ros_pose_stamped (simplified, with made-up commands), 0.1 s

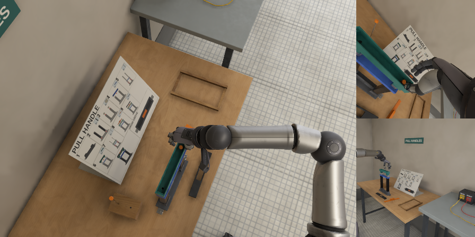R 570 -184 322, 4 0 -100, 97 25 4, 30, tips 13 18 104, 20 61 106, 5 61 105, -8 34 55. Base. Camera 386 81 1349, 22 -30 -93, -78 -62 1
pose: {position: {x: 0.5699, y: -0.1838, z: 0.3218}, orientation: {x: 0.610, y: 0.792, z: 0.014, w: 0.016}}
gripper: {position: 0.0304}
thumb: {thumb_x: 0.0126, thumb_y: 0.0182, thumb_z: 0.1043}
index: {index_x: 0.0198, index_y: 0.0612, index_z: 0.1055}
middle: {middle_x: 0.0051, middle_y: 0.0612, middle_z: 0.1052}
ring: {ring_x: -0.0082, ring_y: 0.0338, ring_z: 0.0552}
base: {forward: 0.0000, left: 0.0000, turn_left: 0.000}

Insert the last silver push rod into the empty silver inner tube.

pose: {position: {x: 0.5823, y: -0.1419, z: 0.3419}, orientation: {x: 0.610, y: 0.792, z: 0.012, w: 0.014}}
gripper: {position: 0.0322}
thumb: {thumb_x: 0.0130, thumb_y: 0.0172, thumb_z: 0.1042}
index: {index_x: 0.0201, index_y: 0.0620, index_z: 0.1055}
middle: {middle_x: 0.0054, middle_y: 0.0620, middle_z: 0.1052}
ring: {ring_x: -0.0082, ring_y: 0.0338, ring_z: 0.0551}
base: {forward: 0.0001, left: -0.0001, turn_left: 0.000}
